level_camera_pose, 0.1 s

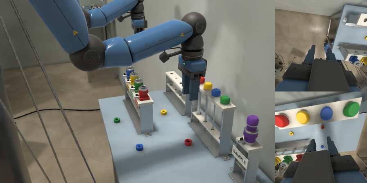R 156 388 790, 0 100 0, 28 0 -96, 40. L -11 358 1335, 0 100 -1, 17 -1 -98, 40. Base. Camera 584, -2 43 90, 100 4 0
R539597447500600500528500404040 L497589584500600499517499402040 B500500500

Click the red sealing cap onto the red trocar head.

R539610445500600500533500406040 L497590584
